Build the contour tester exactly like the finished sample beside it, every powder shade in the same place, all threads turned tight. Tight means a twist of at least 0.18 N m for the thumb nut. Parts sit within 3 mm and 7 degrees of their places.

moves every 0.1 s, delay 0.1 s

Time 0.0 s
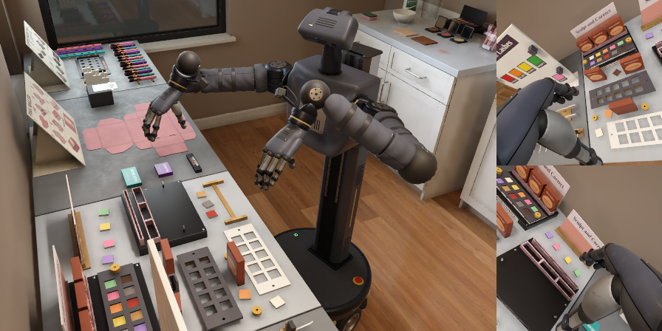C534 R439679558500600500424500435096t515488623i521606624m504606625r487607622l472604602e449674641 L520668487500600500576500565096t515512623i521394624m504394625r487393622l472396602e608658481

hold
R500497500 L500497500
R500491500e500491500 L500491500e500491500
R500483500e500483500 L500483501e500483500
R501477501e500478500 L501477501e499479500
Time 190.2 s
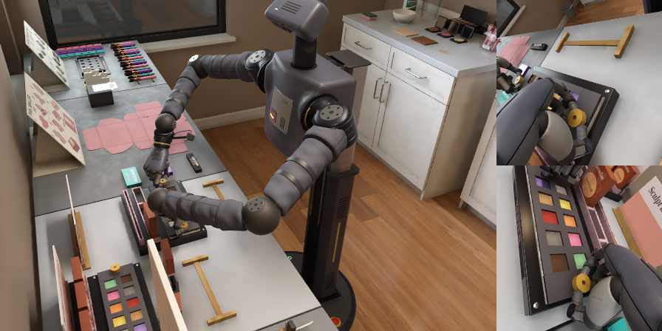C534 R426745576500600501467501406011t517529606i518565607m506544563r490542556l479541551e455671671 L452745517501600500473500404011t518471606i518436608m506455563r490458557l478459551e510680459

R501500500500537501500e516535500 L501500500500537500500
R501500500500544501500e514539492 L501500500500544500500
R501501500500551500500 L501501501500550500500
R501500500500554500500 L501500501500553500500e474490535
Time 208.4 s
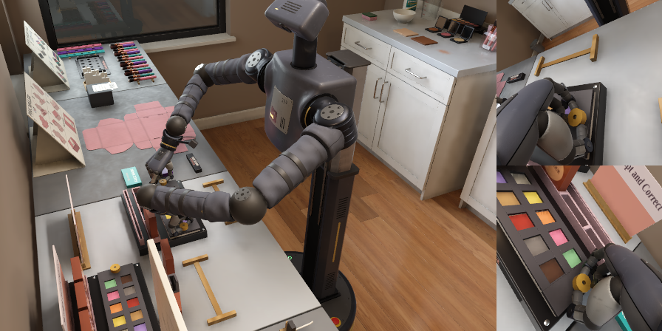C534 R426746576500600500432500427011t517529606i518565607m507545563r490542556l478542551e461683671 L452746517500600501436500423011t518471606i518435607m506455563r490457556l478458551e501679468

R501500500500554500500 L502500500499554499500
R501500500501544501500 L501500500499544499500
R501500500501523501500 L501499500499523499500
hold
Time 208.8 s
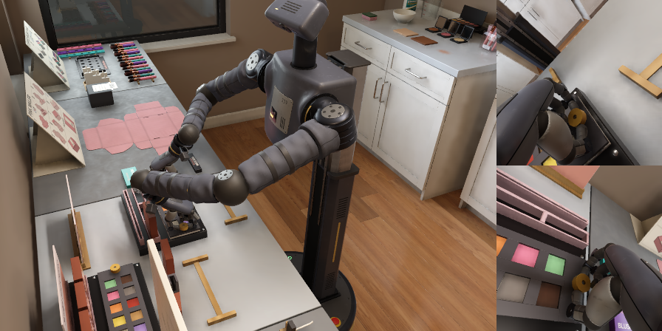C534 R427746576500600499400500493011t518529606i518565607m507545563r490542556l478542551e463699660 L452746518500600500401501486011t518471606i517435607m506455563r490457556l478458551e491676482

Rt500505498i501493498r500501499
R500499499501500500500t500502499i500496499 L500500500
Rm500500501r500501500l501499501
R500500500t500502499r500500501
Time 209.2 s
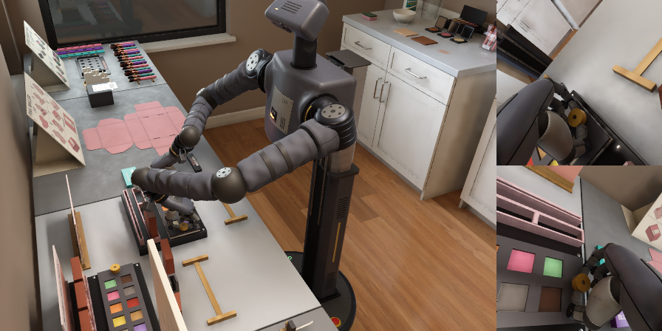C534 R427746576500600499400500498011t517529606i517565608m507545563r490543556l478542551e463700658 L452746518501600500400501492011t518471606i517435607m506455563r490457556l478458551e491676483

R500500500500499500500t500501499i500498499l500500501 L500500500500499500500t500496499i501504499
R500500500500497500500t500501500i500499500m500500499r500500499l500501499 L500500500500497500500t500499500i500501500
R500500500500493500500t500499500i500501500 L500500500500493500500t500501500i500499500e502498496
R500500500500488500500t500497500i500502500 L500500500500488500500t500503500i500498500
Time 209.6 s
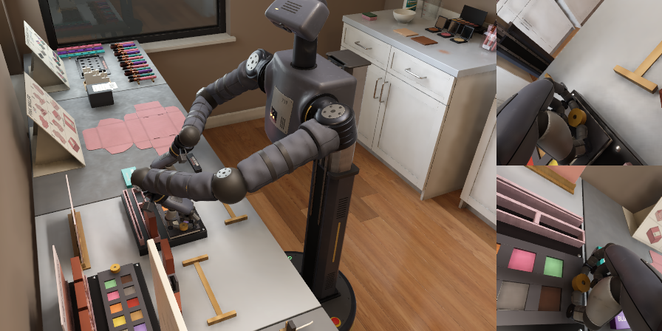C534 R427746576499600499400499496012t517528607i517566608m507545563r490543556l478542551e463700658 L452746518501600500401501490012t518472606i518434608m506455563r490457556l478458551e491676483

R500501500500477500500t500496500i500504500 L500500500500477500500t500504500i500497500
R499501499501461500500 L500500500500461501500
R500500499501451500500t499498500 L500500499500451501500m500501502r500501502l500500502e523506466
R500501499500449499500i499502500e493460522 L499500498500450500500i499499500
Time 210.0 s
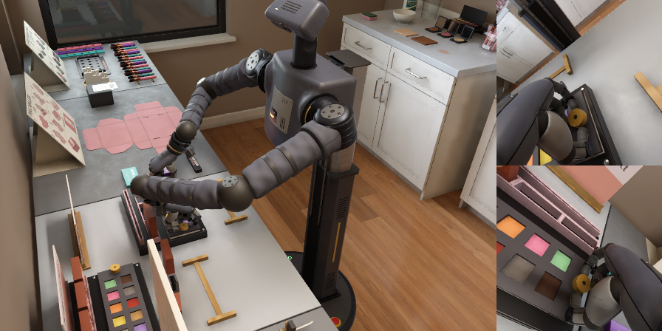C534 R426746576499600501413500451018t517524607i517569607m507545562r490543555l478542550e463692666 L452746518500600499416500446018t518476607i517431608m506455563r490457556l478458551e495677476

R500501500499452499500e486457512 L499500499500453500500m500501503
R499500501499460500500e483462502 L500500499501460500500m500500503r500500502l501501502
R499500501499467500500e484469497 L500500499501467500500t499500500
R499500500500470499500i499501501e485477492 L500500499500469501500m500500502r500500502
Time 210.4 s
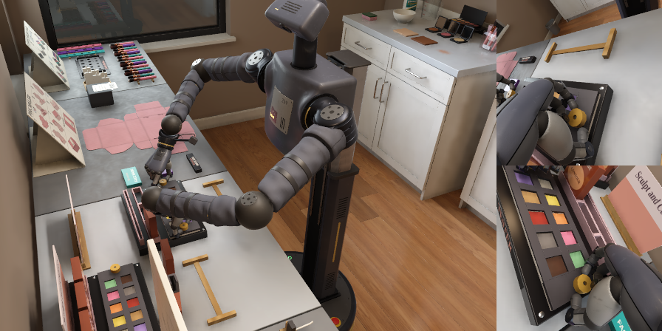C534 R426746576499600500462500408019t517524607i517570607m507545562r490543555l478542550e458675672 L452746517501600500468500405018t518476607i517430608m506456567r490458559l478459554e506679462

R499500500500469500500 L500500500500469501500l500501501
R500501500500468500500 L500500499500469500500m500500502r500500502
R501501499500467500500i500500501 L500500499500468500500m500500503l501501502
R501501499500466500500 L501500499500467500500m500500504r500500502l501501502
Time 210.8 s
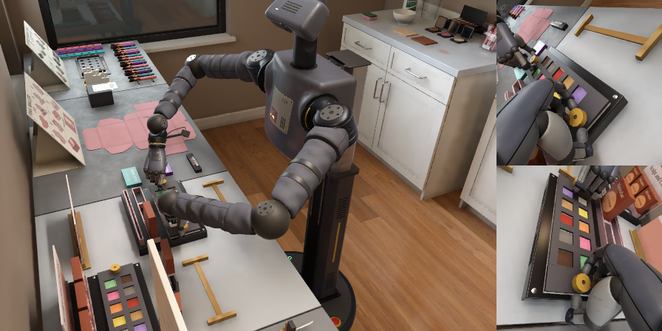C534 R426746576499600500508500400020t516523607i517571608m507545562r490543555l478542550e452670668 L451746517501600499515499401018t517476607i517430608m506456569r490459561l478460555e516680454

R501501499500464499500i500499501 L501500499500465500500r500500502l501501502
R502501499501463499500 L501500500500463500500r500500502l500500502
R502501499501462500500e485504471 L501501501500463500500e519514496
R501501500500461500500 L500501501500462500500r500501501e524536505
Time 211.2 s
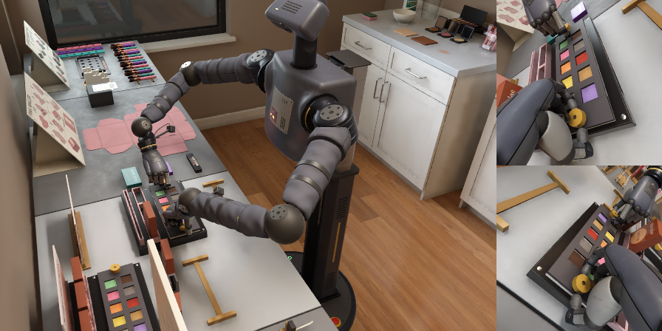C534 R426746575500600500558500419019t516523607i517569608m507545562r490543555l478542550e448674659 L452746517501600500564499423018t517476607i517430608m506456572r490459563l478461558e524678448

R501501500500460500500 L500500499499460500500m500500501r500501501e524547513
R501501500501456501500 L500500498499455500500r500501501
R501501500501451501500 L500501498499450500500r500500501l501500501
R501501500501448500500e489498458 L500500499499448500500
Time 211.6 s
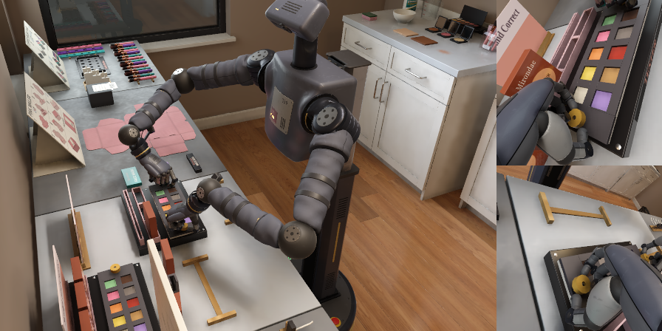C534 R427746575500600499596500471019t516523607i517569608m507545562r490543555l478542550e442675645 L452746516501600500597499476018t517476607i517430608m506456573r490460565l478461558e533694453

R500501501501448501500i499501500 L500500500499447500500r500500501
R500501501501463501500 L501500500499462500500m500500501
R500501500501485500500 L501500501499484500500
R500500500500497500500
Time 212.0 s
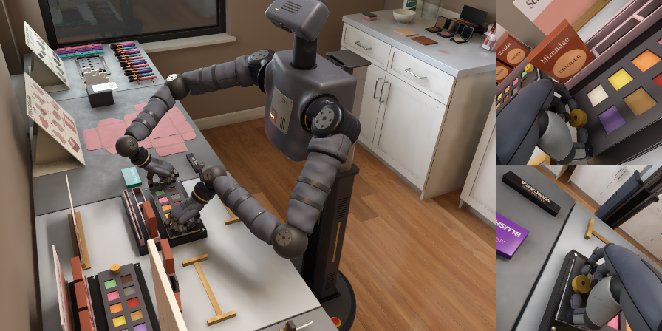C534 R427746575500600500595500533019t516524607i517570608m507545562r490543555l478542550e438674630 L452745516500600501592500538018t517476607i517430608m506457574r490460566l479461559e530707465

L500501500
Rt501502500i500499500m500499506r500498505l501498504 Lt500498500i500502500
R500500500500502500500t501510500i501490500m500499512r500497511l501497509 L500501500499501500500t500495500i501510500
R499500500500504500500t500502499i500498499r500498509 L500501500499503500500t501495500i501505500
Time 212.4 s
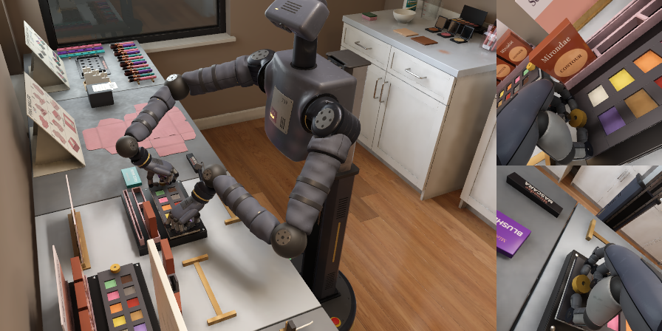C534 R427746575500600500594500533017t517525607i517569608m507544566r490541559l478541553e438674629 L452746516500600500592500539016t517475607i517432608m506456574r490460566l479461559e529707466

R499500500500508500500t500503498i500498498m500500503r500500503l500499503 L500500500499509500500t500498500
R500501500500515500500t501505497i501496497m500500497r500500497l500500498e501499509 L500501500500515499500t500499499i500501499
R500500500500528500500t501506498i501494498r500500497l501500497 L500501500500528499500t500496498i501505498m500500497r500500497l500500498
R499500500500543500500t501507498i501494498m500500497r500500497 L500501500500544499500t500493497i501507497
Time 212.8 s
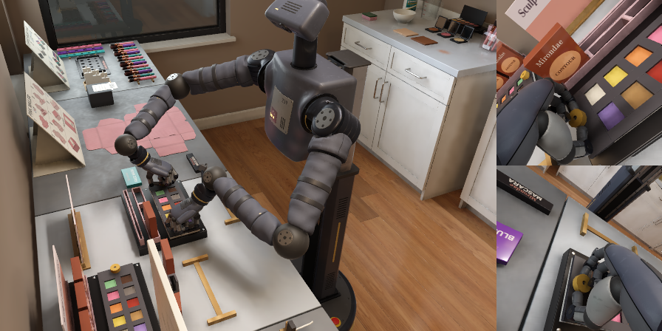C534 R427746575500600500599500515012t517528606i518566606m507543571r490540563l478539557e438674631 L452746516501600499598499521013t517473607i518435607m506456574r490460566l479461559e530706463

R499500500500551500500t501507498i501493498m500500497r500500497l501501498e510501539 L500501501501551499500m500500497r500500497l501500497
R499499500500552500500m500500497l500501498 L500501501501552499500t500493497i501508497m500500497r500500497e496460473
R499499500499547500500m500500497r500501497l500500498 L500500501501548500500m500500497l501499498e484452478
R500500501499541500500m500500497l500500498 L500500501502541500500m500500497r500500497l500500498e477452486
